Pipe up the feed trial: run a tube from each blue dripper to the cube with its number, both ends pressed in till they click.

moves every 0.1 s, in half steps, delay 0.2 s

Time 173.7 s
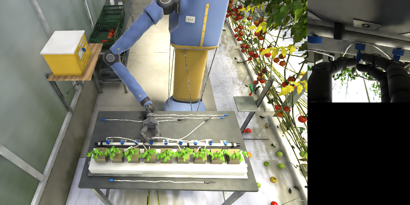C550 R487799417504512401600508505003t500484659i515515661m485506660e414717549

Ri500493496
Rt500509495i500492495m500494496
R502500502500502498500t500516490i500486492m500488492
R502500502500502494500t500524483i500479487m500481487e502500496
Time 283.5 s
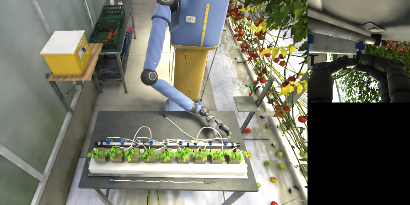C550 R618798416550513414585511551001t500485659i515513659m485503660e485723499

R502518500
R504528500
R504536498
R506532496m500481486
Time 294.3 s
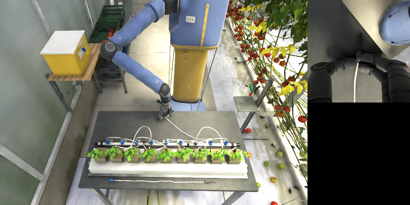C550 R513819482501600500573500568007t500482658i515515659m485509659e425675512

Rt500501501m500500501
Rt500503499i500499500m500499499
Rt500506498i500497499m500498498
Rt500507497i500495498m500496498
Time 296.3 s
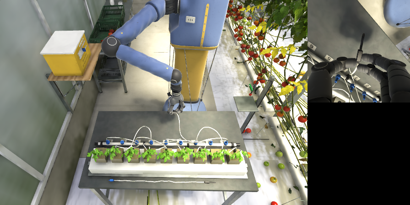C550 R535790469504597478579511560004t500484658i515516660m485506660e433663502

R577460450472510491500e541500472
R575460448474508491500t500504499m500497499
R575460444474508491500t500504498i500496498m500496498
R571460439472508491500t500505498i500495498
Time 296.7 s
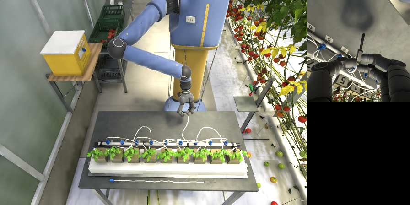C550 R552781457508591459584516552004t500484658i515516660m485506660e444662495

R569462435473508489500t500506497m500495497e539512484
R565462433473508489500i500494497e533514486
R560462429473508489500e527512487
R556464429473506489500e520512491
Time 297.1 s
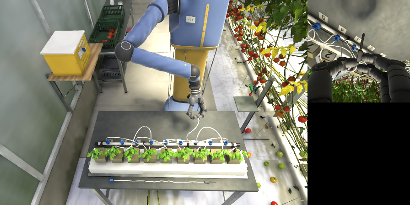C550 R568772443511581442588519543004t500484658i515516660m485506660e455663489

R552464424473506487500e516508495
R548466420473506487500e518500493
R542468416475506487500e523484489
R540472414475504487500e529468483
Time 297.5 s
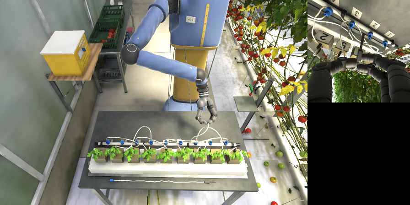C550 R581764426514566427592518534003t500485658i515516660m485505660e462665485

R537476410473504487500e543456478
R529484409475504487500e555454477
R523490409477502489500e561458477
R518500421482500491500e555472481
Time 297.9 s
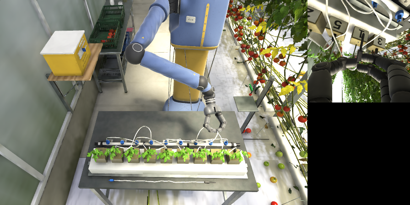C550 R590758406515550415596514526003t500485658i515515660m485505660e470661482

R511510436488500495500e547492486
R504518452494500498500e530504491
R502520466e522510495
R501522482e516512497
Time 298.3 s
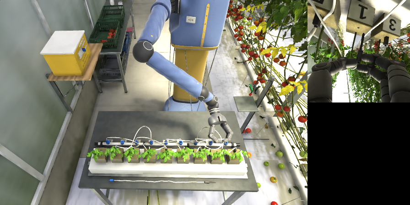C550 R594758388516538409597511522003t500485658i515515660m485505660e482656478

R500520490t500505498i500495498m500496498
R500512496t500503499i500496499m500498499
R502502500t500502499i500497499
hold
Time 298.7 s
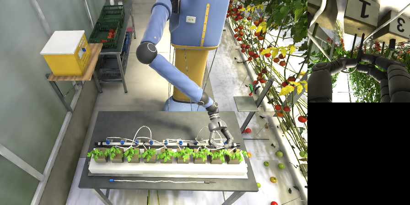C550 R594763382517537409597511522003t500485658i515516660m485505660e486658477

Rt500503499i500496498
hold
hold
hold
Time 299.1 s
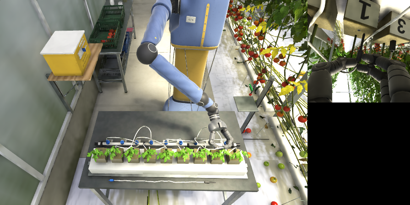C550 R594763382517537409597511522004t500484658i515516661m485505660e486658477

R492498504486498501500e514494497
R484498505474496503500e532490492
R488500507476498501500e536500492
R496500508482500499500t500504498i500495497m500497498e534508494
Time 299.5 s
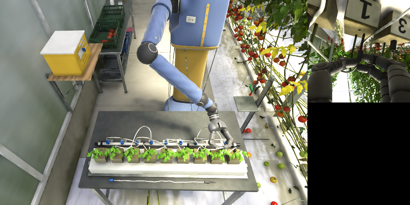C550 R593763382517534407597512522004t500484658i515516661m485505660e487657476

R502506508488500497500t500505498m500496498e530514495
R502508506490500498500t500504498i500495498m500497498e522520499
R500506506492500496500t500503499i500496499m500498499e518522497
R502504506492502492500e516528499
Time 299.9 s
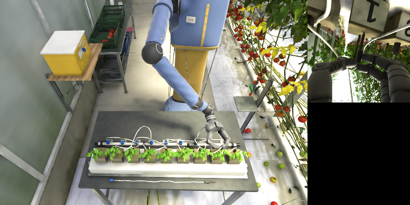C550 R591764383518521404597514521003t500484658i515516660m485505660e494657475

R502506506493502490500i500496498e516530501
R500508506493502490500t500504498i500495497m500496498e516532501
R502502504494500494500m500497498
Ri500496498
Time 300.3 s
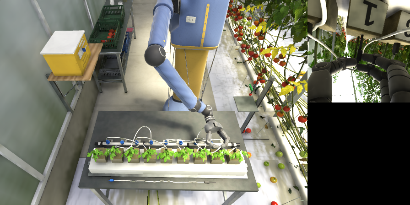C550 R591766384518515403598510520004t500484659i515516661m485506660e497661475

Rt500503499
hold
R502498502498500500500t500504498i500496498m500496498
R502500506492500498500t500508496i500493496m500493496e502540504
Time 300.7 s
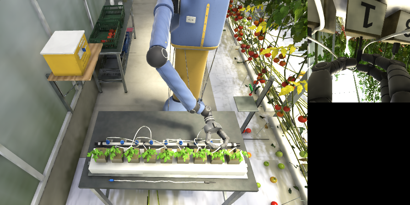C550 R591766385519512403598508520003t500484658i515515661m485506660e499663475

R502504510488500497500t500512493i500489494m500490494e500568508
R498514510486502497500t500514492i500488494m500489493e505580512
R500520508486500497500t500515491i500486493m500487492e505584516
R500528508t500517489i500483491m500486491e495582518
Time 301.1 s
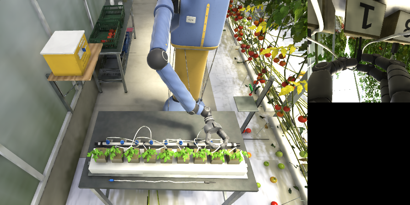C550 R591767385519508402598507519002t500486658i515515660m485505660e500669475

R498538506t500520487i500481489m500484489e487578519
R500540504t500522485i500479488m500483488e485576521
R502546504t500524483i500477486m500481486e487574523
R502546504e493568522
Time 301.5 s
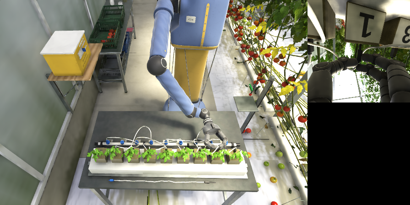C550 R591770386519502402598507519000t500486657i515515660m485503659e498683478

R502536506e495552518
R502536506m500482487e497548516
R502534506e497544516
R502520506e489538515
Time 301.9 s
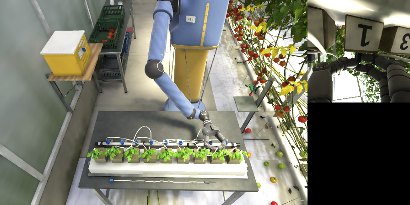C550 R591774386519502402598506519000t500486657i515514660m485502659e494693482

R502504506e483528513
R502502506e492522510
Re502516506
hold
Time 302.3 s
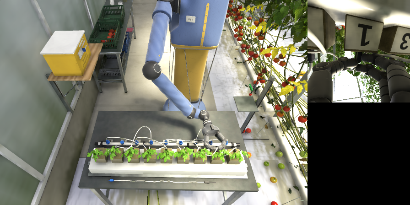C550 R591774386519503402598506519000t500487657i515515660m485502659e490697484

hold
Ri500478487
Rt500517489i500484491m500490492
Rt500502497i500497497m500507498
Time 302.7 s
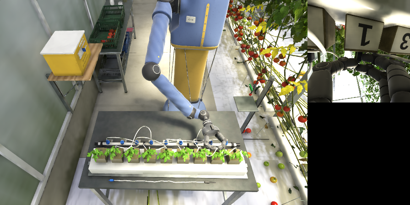C550 R591774386519502402598506519000t500487657i515515660m485502659e490698485

Rt500492501i500506500m500518501
Rt500490502i500507500m500519501
Rt500490502i500508500m500517501
Rt500495501i500507500m500507500
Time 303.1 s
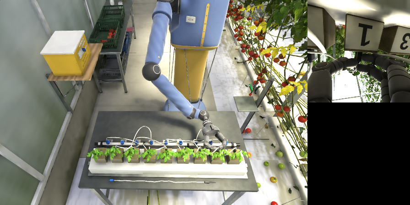C550 R591774386519501402598506519005t500485657i515516660m485509659e490698485

Rt500499500i500507501m500501500
Ri500506501
R502500506i500506501e494512506
R502498508i500505501e490518509
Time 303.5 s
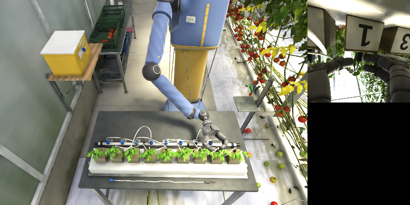C550 R591774386519501402598506519023t500476659i515520659m485523660e490698485

R499496514e485520511
R499492522i500502501e483520511
R499486528i500499501e475522515
R495478530i500497500e467528520
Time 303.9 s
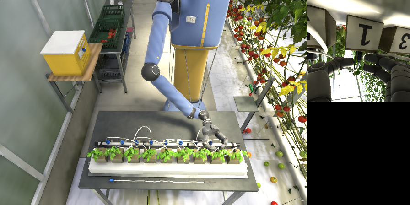C550 R590774387519502402598507519024t500477659i515525660m485522660e488701486

R490472536i500496500e455532528
R486462543502498500500t500495500i500502499m500505500e438528533
R474450549506494498500t500487501i500512501m500513502e419494526
R457440550508490498500t500485507i500521513m500521514e401450517
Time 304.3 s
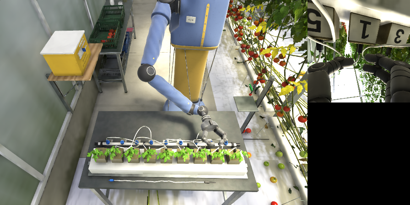C550 R589769394519502402598507519023t500477659i515523660m485522660e480706491

R444440547514484497500t500481517i500516516m500516516e379418520
R434446547520480497500t500487515m500509512e358402535
R426452548524478499500i500505507m500506507e351388549
R420458548528478501500m500504503e357378559
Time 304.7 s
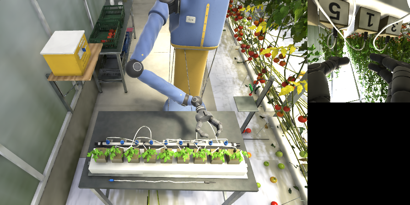C550 R580758405525510404597504526057t500461666i515541671m485541672e459697495

R418464548530478505500e369376568
R413468554530480509500t500499500e380374574
R400456575539480512500e374342588
R497490512498500500500 B500500500
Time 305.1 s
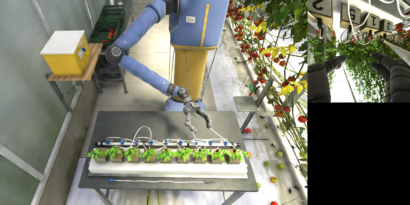C550 R564751412539522411592499540071t500453676i515546678m485546678e432678506

R480466491496500500500
hold
hold
hold
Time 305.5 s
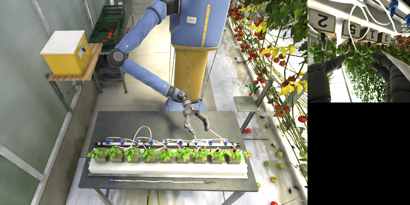C550 R564760415535524409593503537072t500452676i515546678m485547678e434686507

hold
R496486510
R498490510
R500492508
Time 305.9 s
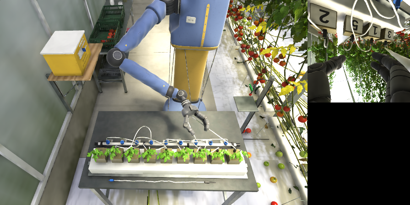C550 R563758413535523409593501537072t500452676i515546678m485547678e434684507

hold
R502496508
R502498508
R502498508
